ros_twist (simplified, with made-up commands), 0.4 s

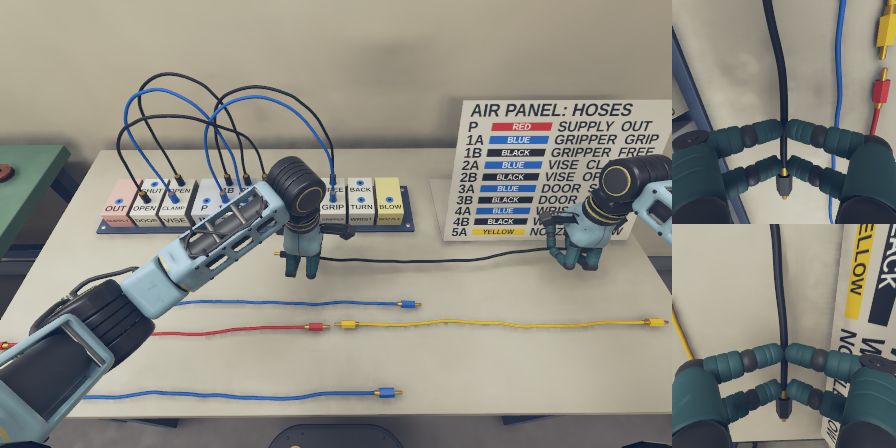R 472 -454 56, 1 -1 -100, 100 -4 1, 0, tips 19 -8 109, 19 8 109, -19 9 109, -19 -10 109. L 455 56 57, 0 0 -100, -99 12 0, 0, tips 19 8 109, 19 -8 109, -19 -9 109, -19 10 109. Base. Head 0 54. Camera 126 -2 642, 58 0 -81, 0 -100 0

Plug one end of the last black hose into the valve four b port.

right_twist: {linear: {x: -0.001, y: 0.000, z: 0.001}, angular: {x: 0.00, y: 0.00, z: 0.00}}
right_gripper: {position: 0.000}
right_thumb: {thumb_x: 0.000, thumb_y: -0.005, thumb_z: 0.003}
right_index: {index_x: 0.000, index_y: 0.007, index_z: 0.005}
right_middle: {middle_x: 0.000, middle_y: 0.005, middle_z: 0.007}
right_ring: {ring_x: 0.000, ring_y: -0.007, ring_z: 0.007}
left_twist: {linear: {x: 0.000, y: 0.000, z: 0.000}, angular: {x: 0.00, y: 0.00, z: 0.00}}
left_gripper: {position: 0.000}
left_thumb: {thumb_x: 0.000, thumb_y: 0.003, thumb_z: 0.003}
left_index: {index_x: 0.000, index_y: -0.007, index_z: 0.007}
left_middle: {middle_x: 0.000, middle_y: -0.007, middle_z: 0.007}
left_ring: {ring_x: 0.000, ring_y: 0.007, ring_z: 0.007}
cmd_vel: {linear: {x: 0.000, y: 0.000}, angular: {z: 0.000}}
head: {pan: 0.00, tilt: 0.00}
